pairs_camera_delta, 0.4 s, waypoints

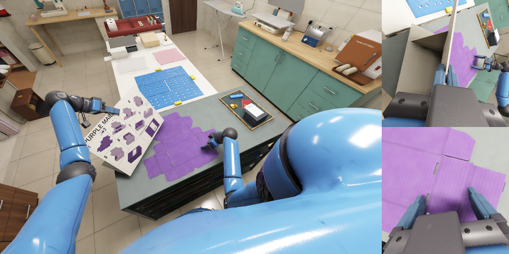R 108 100 921, -42 27 87, 58 -65 48, 94. L -385 -80 733, 58 10 81, 82 -7 -57, 7. Base. Camera 817, 0 -60 -80

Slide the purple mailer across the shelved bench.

R: position x=+22 y=+12 z=-1 rotation rx=-0.6 ry=+0.2 rz=-0.9 | L: position x=+1 y=-1 z=+1 rotation rx=+0.2 ry=-0.2 rz=+0.1 grip=-3 | base forward=+0 left=+0 turn_left=+0.0
